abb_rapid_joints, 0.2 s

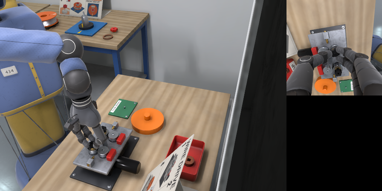R joints 127 9 -118 87 -71 37 -33, 803 50 121, 0 0 -100, -95 -32 1, 10, tips 0 -18 176, 15 15 178, -15 15 178. Torso joints 480. Base. Camera 1440 -159 809, -65 45 -61, 61 79 -6
MoveAbsJ [126.5,9.2,-118.1,87.0,-71.0,36.9,-33.5], vmax, fine, tool0;
g_MoveTo 10.2;
Set_thumb [0.0,-17.7,175.6];
Set_index [15.2,14.6,178.3];
Set_middle [-15.2,15.3,177.6];
Set_torso [479.8];
Set_base [0.0,0.0,0.0];

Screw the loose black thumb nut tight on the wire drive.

MoveAbsJ [128.3,9.0,-118.3,86.9,-71.4,38.5,-33.1], vmax, fine, tool0;
g_MoveTo 10.8;
Set_thumb [0.0,-18.8,175.6];
Set_index [15.2,16.1,178.4];
Set_middle [-15.2,16.9,177.7];
Set_base [-0.1,-0.1,0.0];
